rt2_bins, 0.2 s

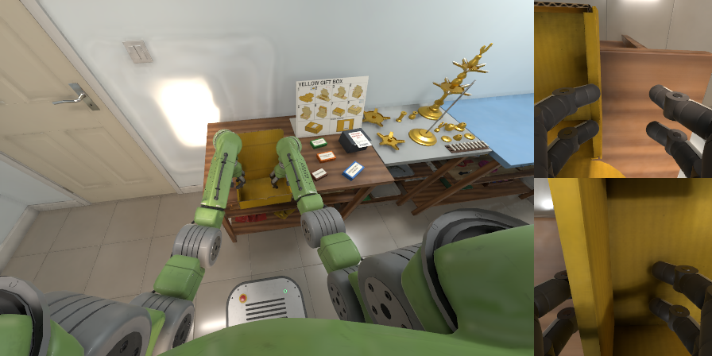R 569 -154 798, 5 2 -100, -4 100 1, 49, tips 18 -32 147, 18 32 146, -18 32 146, -18 -32 147. L 545 85 874, 5 12 -99, -4 99 12, 41, tips 19 30 146, 18 -27 145, -18 -30 146, -18 30 146. Base. Head -8 55. Camera 101 -12 1524, 57 -8 -82, -14 -99 0

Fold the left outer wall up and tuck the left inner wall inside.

0 128 128 128 128 128 128 128 128 128 128 128 128 128 128 128 128 128 128 128 128 128 122 128 128 128 167 128 128 128 128 128 128 128 129 129 128 127 129 128 128 128 128 128
